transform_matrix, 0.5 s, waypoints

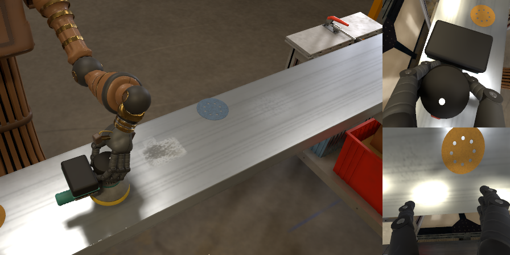R 701 -236 1113, 0 0 -100, 0 100 0, 126, tips 0 -75 145, 23 74 147, 0 74 147, -23 74 147. L 710 149 1142, 10 -53 -85, -98 -18 0, 51, tips 0 37 144, 23 -19 146, 0 -31 146, -23 -37 146. Camera 1417 -108 2069, -56 44 -71, 55 83 9
right matrix: -1.000 -0.001 -0.003 0.701 -0.001 1.000 -0.001 -0.236 0.003 -0.001 -1.000 1.113; gripper: 0.126; thumb: 0.000 -0.075 0.145; index: 0.023 0.074 0.147; middle: 0.000 0.074 0.147; ring: -0.023 0.074 0.147
left matrix: 0.152 -0.984 0.098 0.710 -0.832 -0.181 -0.525 0.149 0.534 -0.002 -0.845 1.142; gripper: 0.051; thumb: 0.000 0.037 0.144; index: 0.023 -0.019 0.146; middle: 0.000 -0.031 0.146; ring: -0.023 -0.037 0.146

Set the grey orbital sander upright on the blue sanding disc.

right matrix: -1.000 -0.001 0.000 0.699 -0.001 1.000 -0.001 -0.237 0.000 -0.001 -1.000 1.114
left matrix: 0.305 -0.930 0.206 0.658 -0.782 -0.368 -0.502 0.337 0.543 -0.008 -0.840 1.150; gripper: 0.036; thumb: 0.000 0.014 0.139; index: 0.023 -0.005 0.142; middle: 0.000 -0.017 0.143; ring: -0.023 -0.017 0.142
